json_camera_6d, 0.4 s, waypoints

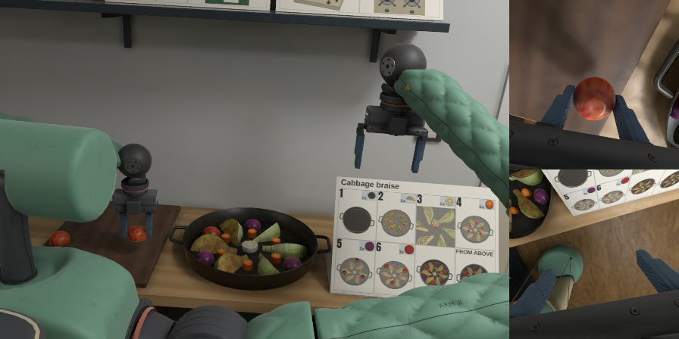R 282 -11 976, -5 93 36, 99 8 -6, 110. L -319 172 1236, -6 93 35, 99 2 10, 52. Camera 705, 5 -93 -36
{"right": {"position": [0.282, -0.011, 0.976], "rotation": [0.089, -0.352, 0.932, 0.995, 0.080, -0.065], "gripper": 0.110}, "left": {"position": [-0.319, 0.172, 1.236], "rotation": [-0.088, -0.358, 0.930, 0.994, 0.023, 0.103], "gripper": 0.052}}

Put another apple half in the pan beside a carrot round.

{"right": {"position": [0.283, -0.011, 0.976], "rotation": [0.089, -0.352, 0.932, 0.995, 0.082, -0.064], "gripper": 0.110}, "left": {"position": [-0.179, 0.192, 1.204], "rotation": [0.000, -0.359, 0.933, 0.999, 0.045, 0.017], "gripper": 0.046}}
